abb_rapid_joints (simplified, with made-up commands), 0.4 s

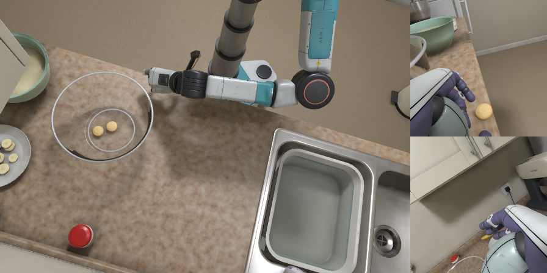R joints 37 34 -15 107 -103 57 -125, 558 -90 397, 0 95 -32, 100 2 4, 93, tips 15 -10 122, 21 103 119, 4 105 123, -13 105 119, -28 101 98. L joints 17 51 -37 106 78 -51 -2, 407 141 54, -27 -36 -89, -80 60 0, 26, tips 16 -17 107, 16 -79 105, 6 -36 87, -8 -31 78, -18 -32 70. Torso joints 585. Camera 619 607 950, -24 -23 -94, -87 49 11
T_ROB_R: MoveAbsJ [36.9,34.0,-14.8,107.4,-103.2,57.4,-124.6], v10, fine, tool0;
T_ROB_R: g_MoveTo 93.1;
T_ROB_R: Set_thumb [14.8,-9.7,122.0];
T_ROB_R: Set_index [21.3,103.4,119.1];
T_ROB_R: Set_middle [3.9,105.1,122.9];
T_ROB_R: Set_ring [-12.6,105.4,119.5];
T_ROB_R: Set_little [-28.4,101.5,98.4];
T_ROB_L: MoveAbsJ [17.2,50.8,-37.5,106.1,78.2,-51.1,-2.3], v10, fine, tool0;
T_ROB_L: g_MoveTo 25.7;
T_ROB_L: Set_thumb [16.1,-17.0,106.5];
T_ROB_L: Set_index [16.2,-79.1,105.1];
T_ROB_L: Set_middle [6.1,-36.4,86.8];
T_ROB_L: Set_ring [-8.3,-31.0,77.9];
T_ROB_L: Set_little [-18.2,-31.9,70.2];
Set_torso [585.1];

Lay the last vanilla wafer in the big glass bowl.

T_ROB_L: MoveAbsJ [17.3,50.4,-37.6,105.2,78.8,-51.3,-3.6], v10, fine, tool0;
T_ROB_L: g_MoveTo 25.5;
T_ROB_L: Set_thumb [15.7,-17.1,106.8];
T_ROB_L: Set_index [15.6,-78.8,105.1];
T_ROB_L: Set_middle [5.8,-36.1,87.1];
T_ROB_L: Set_ring [-8.3,-30.9,77.0];
T_ROB_L: Set_little [-17.9,-32.2,70.9];
